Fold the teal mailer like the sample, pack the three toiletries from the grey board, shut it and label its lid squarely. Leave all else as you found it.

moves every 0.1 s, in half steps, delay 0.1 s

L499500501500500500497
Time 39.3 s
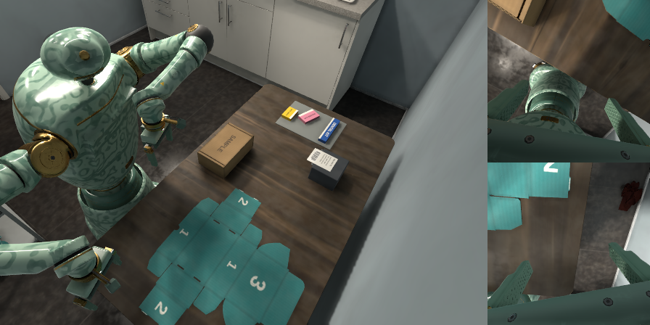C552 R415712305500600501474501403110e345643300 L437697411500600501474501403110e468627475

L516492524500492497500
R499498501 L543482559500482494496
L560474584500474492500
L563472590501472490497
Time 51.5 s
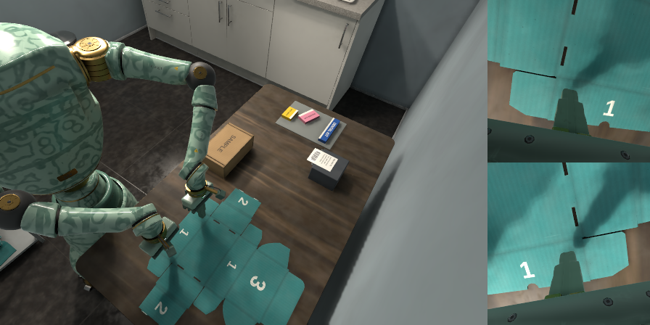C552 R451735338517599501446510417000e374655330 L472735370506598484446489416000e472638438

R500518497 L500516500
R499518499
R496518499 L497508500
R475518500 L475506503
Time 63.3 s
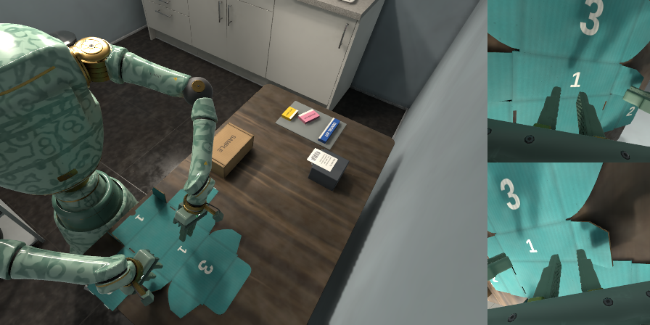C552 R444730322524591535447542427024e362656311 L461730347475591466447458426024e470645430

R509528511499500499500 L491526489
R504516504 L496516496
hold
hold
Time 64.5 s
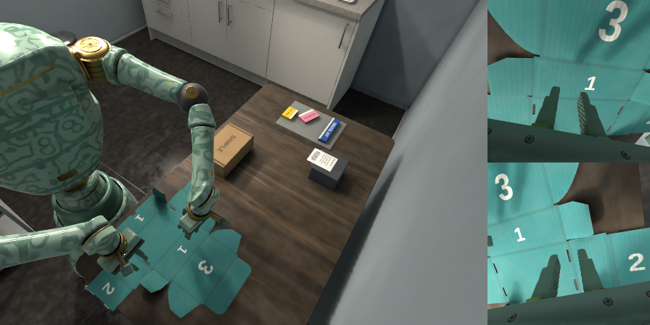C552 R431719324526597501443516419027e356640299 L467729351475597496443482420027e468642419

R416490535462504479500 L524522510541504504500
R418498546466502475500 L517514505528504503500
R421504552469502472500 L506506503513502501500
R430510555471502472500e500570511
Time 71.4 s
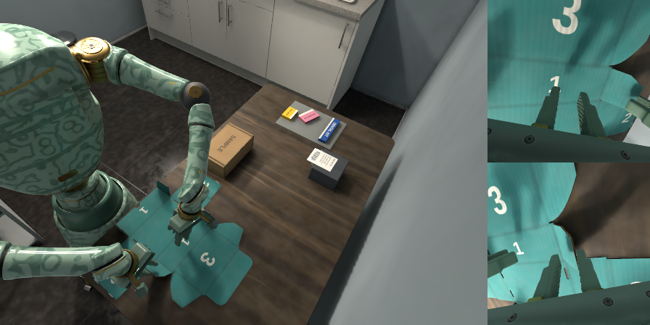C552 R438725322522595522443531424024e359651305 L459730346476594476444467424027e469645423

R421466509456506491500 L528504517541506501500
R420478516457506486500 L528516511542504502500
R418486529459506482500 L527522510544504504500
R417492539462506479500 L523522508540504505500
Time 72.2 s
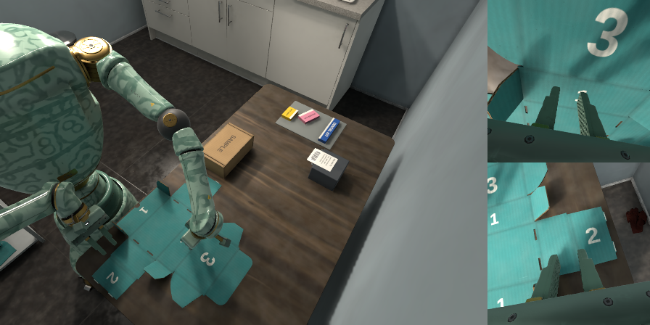C552 R405719335546583468440502420027e352636295 L467734350472594521439500420027e456649398

R455538537481500479500e462634524
R471546524486500483493e455612526 L500498500500500500493
R485534513e471566519
R494512506497500497500
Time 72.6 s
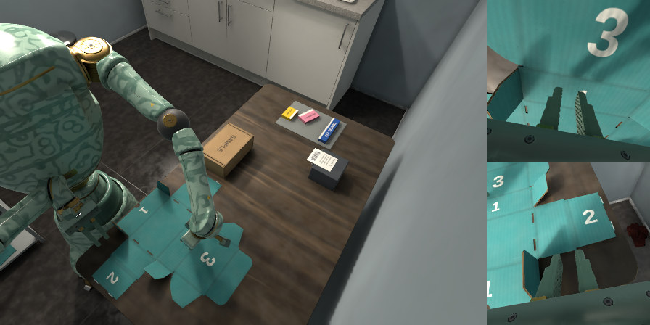C552 R397727341556571458440500420020e345662299 L467733350473594521439500420020e456649397

hold
R499500501500500500480 L500500500500500500480
hold
hold
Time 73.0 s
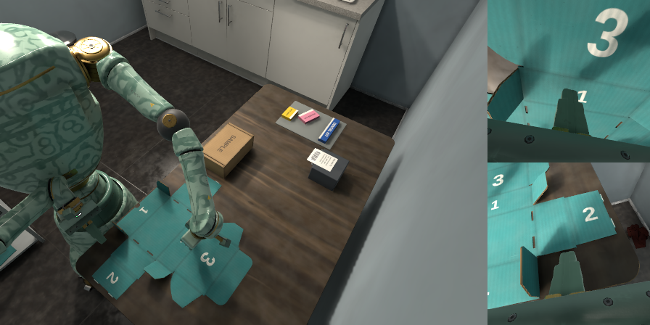C552 R397727342556571457440500420000e343665300 L467734350472594521439500421000e456649397

hold
R497476477513498507517e470474468 L497502511487498493500
R498452456526498517529e450436437 L493504524474496486500
R514452446533496521500e457410435 L489502531467496482500e562454600
R538470444534494522511 L488502530466496483500
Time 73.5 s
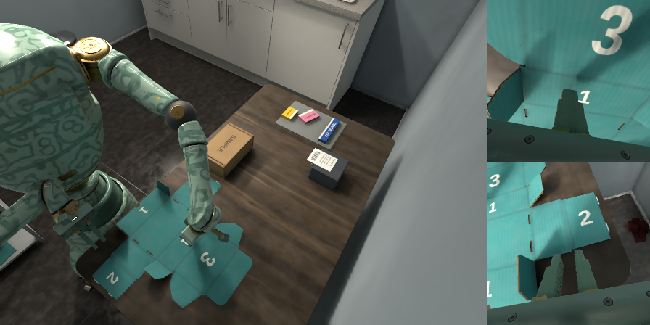C552 R396723337553577465440504420029e338659294 L467734352477597512440496420000e462645406

R556486440534494522500 L488508530469496486500
R564494440534496522510 L489516528472496489500
R567496443534494522500 L490518521482498493500
R566496444533494521508 L494516509
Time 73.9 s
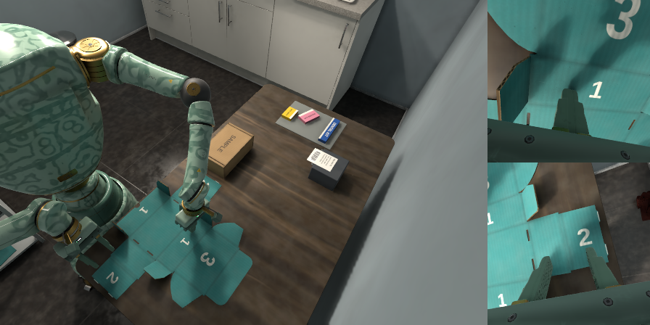C552 R407719325539591488442514420050e335643287 L464737359489599489442485420000e470641424

R566502444533494518500 L490510485
R566510447534492517504 L481506465
R565522451533492512500 L475506454
R560526455531492508500 L475506454
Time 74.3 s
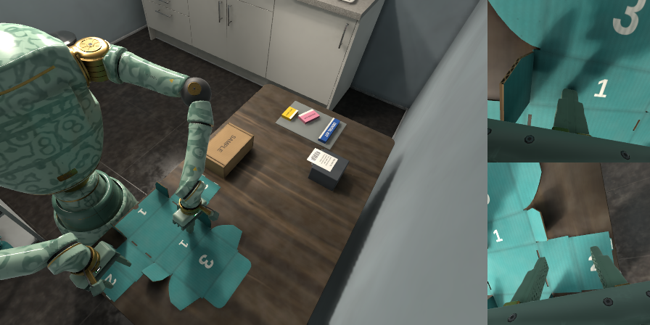C552 R422719313526596513443526422062e342642290 L462738357490599486442483421000e469642423

R542524468524494504500 L474506455
R517514486 L474506452
R504522499504500499500 L477506461
R504548504504500496500 L486506478
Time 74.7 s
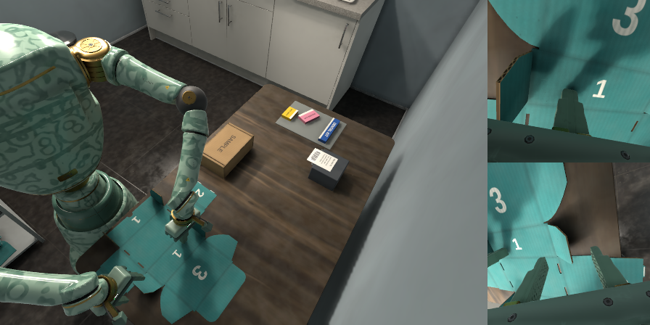C552 R431724307522593531445538425062e351650298 L458738347490599487441483421000e466643415

R504554507504500496500
R503530506
R500506500
hold
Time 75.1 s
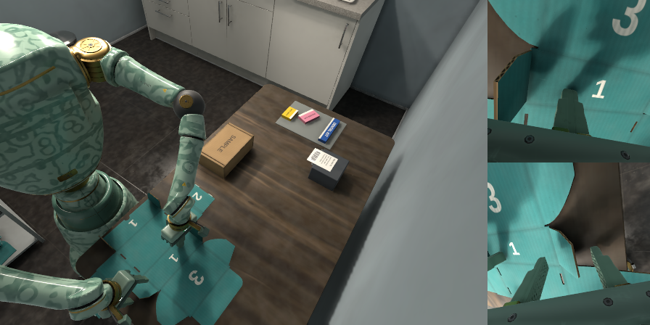C552 R432732308524591533446541426062e352656301 L456738345490599486441483421000e465644412

hold
R511498514501502499500
R523494528503504497500
R523486531503504497500
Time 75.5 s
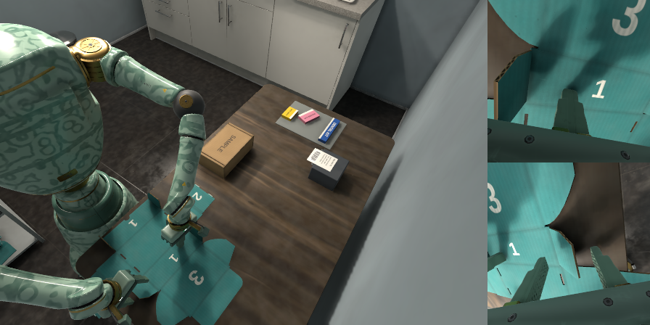C552 R433732308525591533446541427062e353656302 L456738345490599486441483421000e465644412

R517478522503502497490
R513474515500500500500
R513474515496500504482
R517480520494500506500
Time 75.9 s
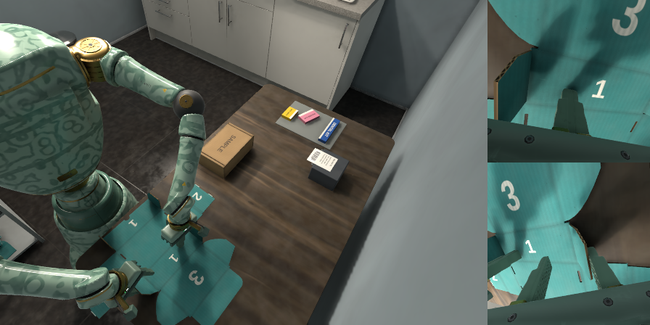C552 R437728314527590534445543428052e354655302 L456738345490599486441483421000e465644412

R522490527497500503487
R523504528501500499500
R522514529504500496500
R520526528
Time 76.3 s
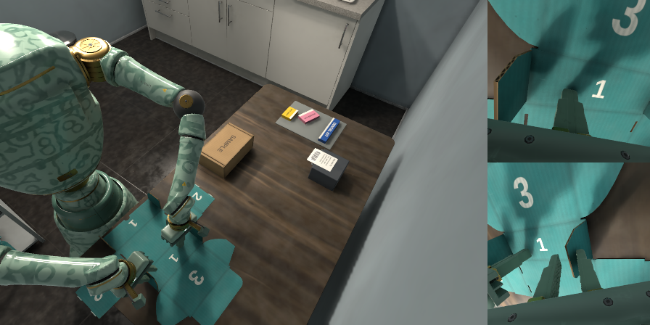C552 R441726319525591532444541428024e359653306 L456738345490599486442483421000e465644412

R520534525
R517536520
R510530513 L500498500499500501518
R503518506 L510464507497500503500e512474517
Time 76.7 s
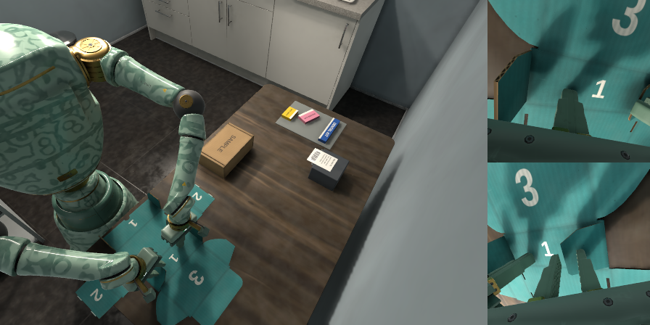C552 R445732324526591534445542428024e364657314 L456738345490599486442483421000e465644412

L521428515494502506539e523454539
L536414526490504507500
L544428538486504511500
L540476536482502516500
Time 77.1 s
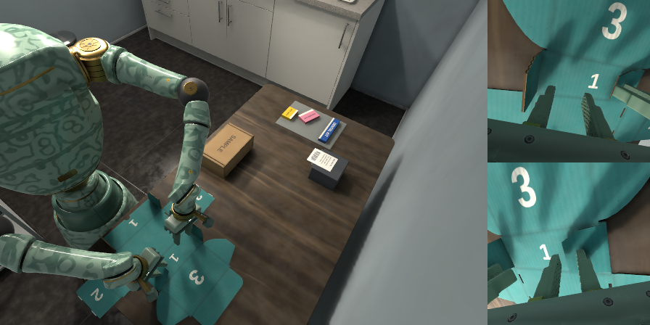C552 R446734325526591533445542428023e364658315 L460726348487597482441477422039e469637420

L527522529478502517497
L504532504486500511500
L484532476494500506488
L474526461494500506500
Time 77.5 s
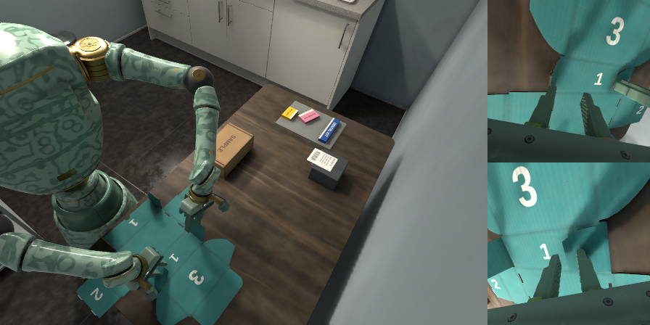C552 R446734325526591533445542428023e365659316 L466724354477593470443462427036e471640433

L476516468493500504500
L476524473494500503500
L480532475
L486534480
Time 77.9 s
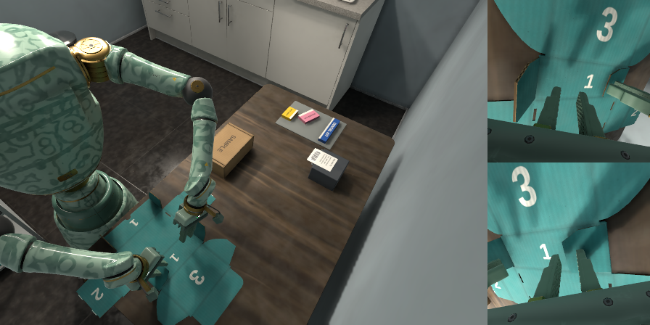C552 R446734325526591533445542428023e364659315 L461730346474591467444458428024e470645427

L491528489
L496518496
hold
hold
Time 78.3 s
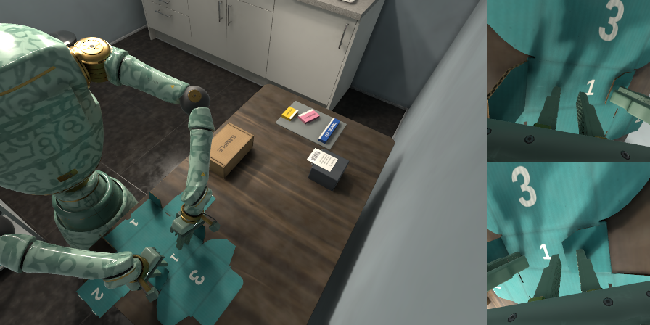C552 R446734325526591533445542428023e364658315 L459736343474591467444458428024e468649424

R496498499499500501504 L501494501503500500503
R486464495489500506500e490464465 L511474514510502498500
R470430490479502510500e479430438 L521454524518502496500
R450430496469504506500 L526460525528504494500
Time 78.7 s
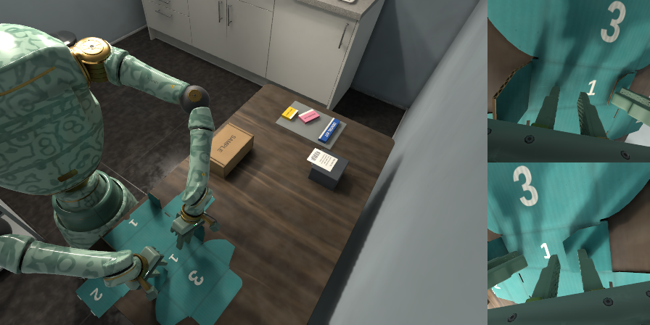C552 R445731325524592530444539427027e364656312 L460734344474592470444460427027e468647424

R436450502462506499500 L526482522537506497500
R425466508459506493500 L527504515540506500500
R420474514457506489500 L527516510542504502500
R421482524462506485500 L524520510541504504500
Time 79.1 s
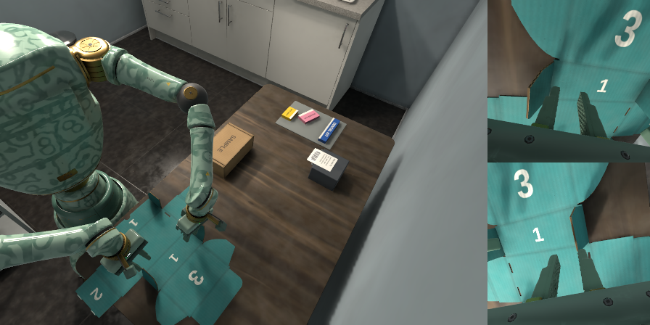C552 R432720325525597504441518421027e357638299 L466729349476597493440480422027e467642415

R425490533464504482500 L524520507538504504500
R427498543467504479500 L517516505528502503500
R427502552469502475500 L506508503
R429508556470500473500e506564511
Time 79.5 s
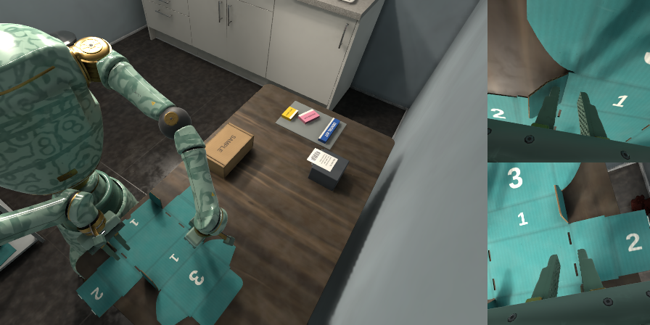C552 R416718331537590477439504421027e355631297 L470733350472594519439499421027e456649397

R434518556473500473500e490614513
R447532546479500476500e473634519
R464546532484500482500e463628523
R479542519490500487493e466592520 L499500501500500500493
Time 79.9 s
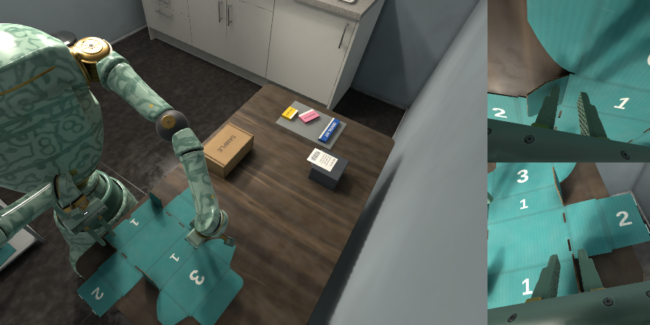C552 R403722342552576461440501420027e354650300 L471734350473594521439500421027e455650396

R490522507494500494500e482544510
hold
L500500500
R499500501500500500480 L500500500500500500480
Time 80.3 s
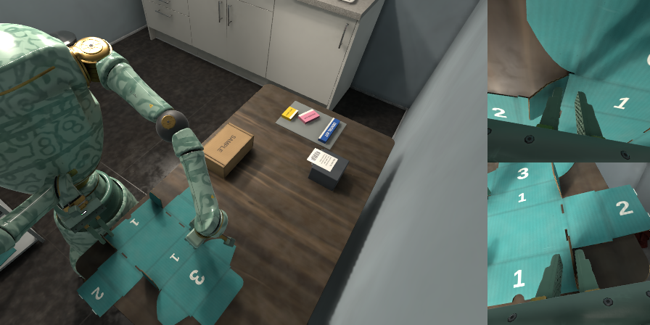C552 R400727344556570457439500421020e349662303 L471734350473594521439500421020e455650397

hold
hold
hold
hold
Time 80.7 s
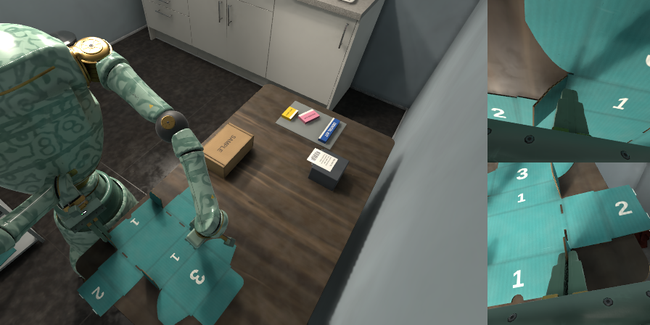C552 R400727344556570457439500421002e349663303 L471734350473594521439500421000e455650396

hold
hold
L496476501491500497514
L492452506482500493500
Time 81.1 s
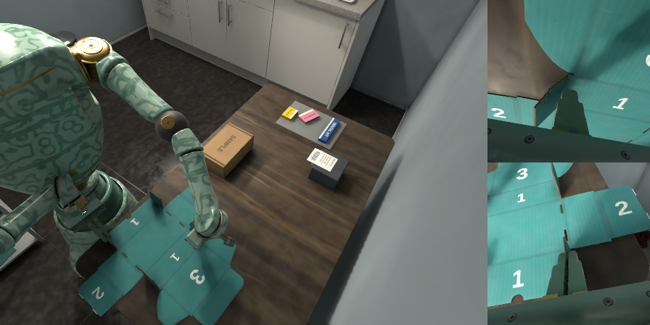C552 R400727344556570457439500421002e349663303 L471734350473594521439500421000e455650396

L490440510474498492536
L497448523467498493500
L509460537459496496510
L513484544456494499500
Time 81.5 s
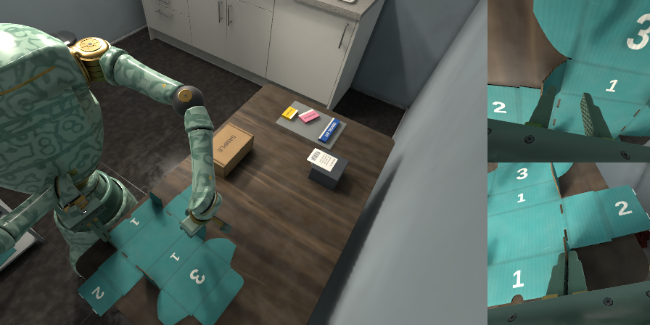C552 R400727344556570457439500421002e349663303 L469724353478598504439489421036e467638414

L512512539458494500506
L503534517465496505500
L494544497475498509500
L494534492486498509500
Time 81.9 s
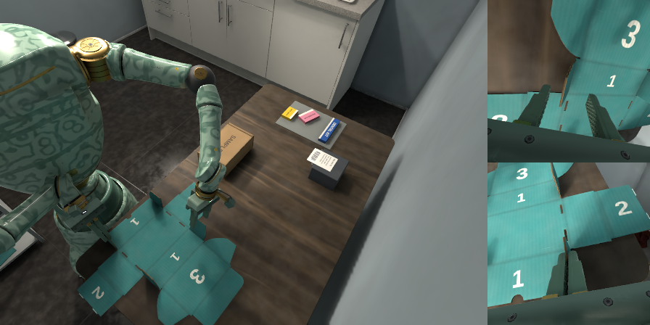C552 R400727344556570457439500421002e349663303 L471725360479594474442466426052e471640438

L497514497
hold
hold
L486494483500500500496
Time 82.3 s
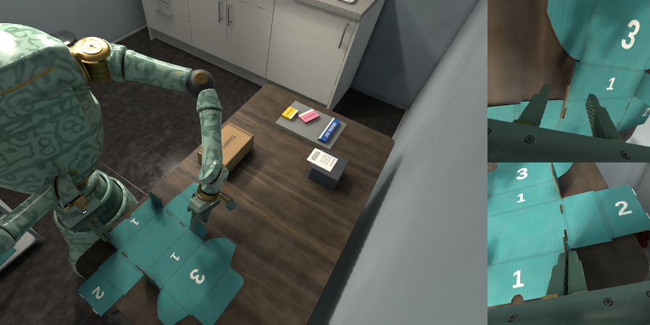C552 R400727344556570457439500421002e349663303 L471730359475591468444459428052e471644439

L473490468500500500484e501490470
L470486465501500499500
L474486469503500497488
L477498472500500500500
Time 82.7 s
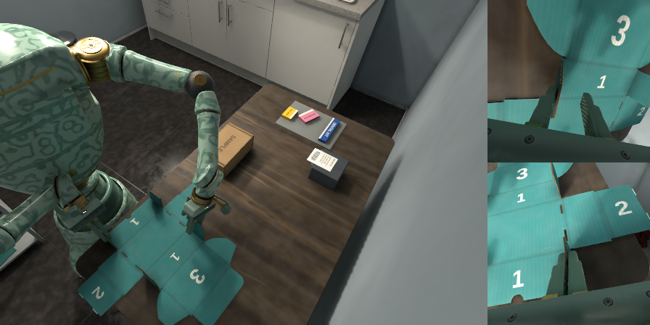C552 R400727344556570457439500421002e349663303 L466728354476592468444460428036e471643434

L477512472496500504500
L478524473496500504500
L478532473
L483534480
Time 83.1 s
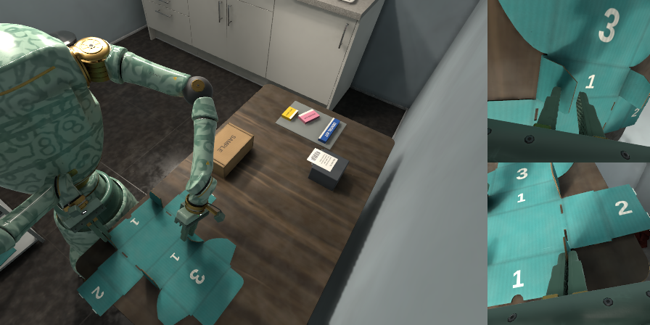C552 R400727344556570457439500421002e349663303 L462730348474591467445458428024e470645429

L490530490
L496516496
hold
hold
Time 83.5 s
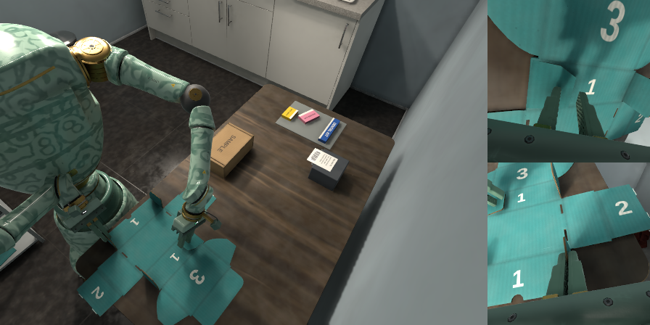C552 R400727344556570457439500421002e349663303 L460735345474591467445458428024e468649425

L500502503503500500503
L510480513510502498500
L524460524520504497500
L531462525530504495500
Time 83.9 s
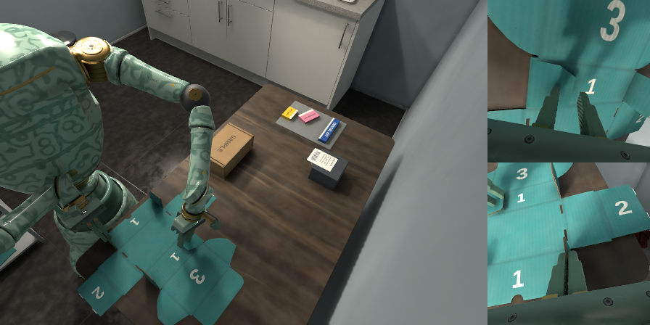C552 R400727344556570457439500421002e349663303 L460734346475592470444461427027e468647425

L531482522538506495500
L528502517542506500500
L527516512542504502500
L526522508541504504500
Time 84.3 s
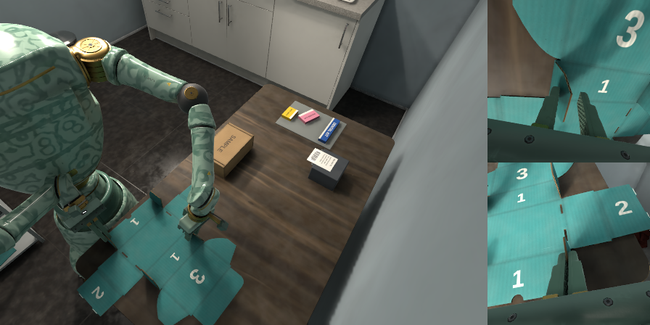C552 R400727344556570457439500421002e349663303 L467730350476597495440481422027e467643416

L524520507538504504493
L514512505525502503500
hold
hold
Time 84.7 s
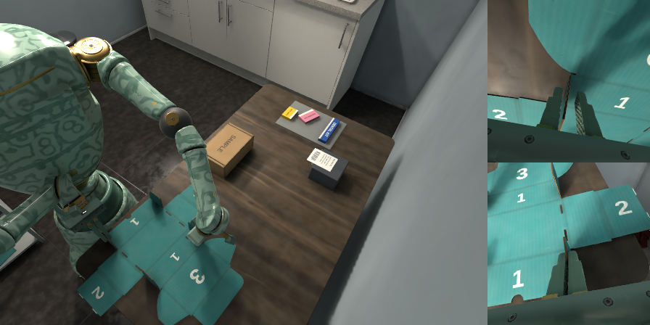C552 R400727344556570457439500421002e349663303 L471734351473594520439499421020e456650398

L500500500501502499480
hold
L497500500500500500500
L499500501
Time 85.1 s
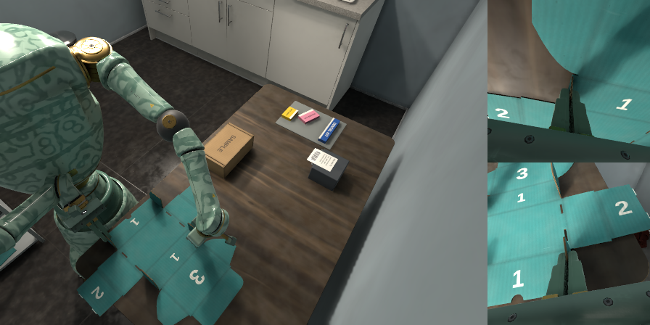C552 R400727344556570457439500421002e349663303 L472734352473594521439500421002e455650397

hold
hold
R504500496510500513500e493490490 L500498500497500494500
R508498491520500525500e487480479 L499496501493500490500
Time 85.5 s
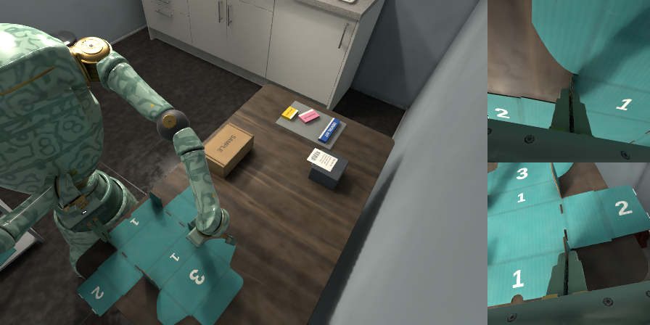C552 R400727344556570457439500421002e349663303 L472734352473594521439500421002e455650397

R513496487527502535500e491462475 L497494503489500486500
R514496486530502541500 L497494503489500486500
R518496481534502545500 L497494503487500487500e526466534
R518498481537504548500 L494494503487502487500
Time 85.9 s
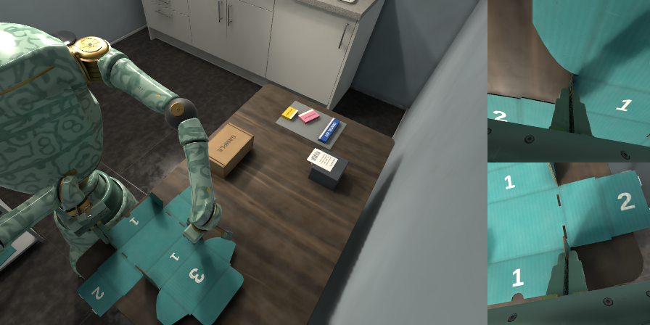C552 R402726342537588471440499420003e348655298 L471732352483598514439501421002e462644405

R520500480537504548500 L494492503487502485500
R520502480537504548500 L493492504486502483500
R520506480536504546500 L493492504484502482500
R521508481533504546500 L492492506484502482500
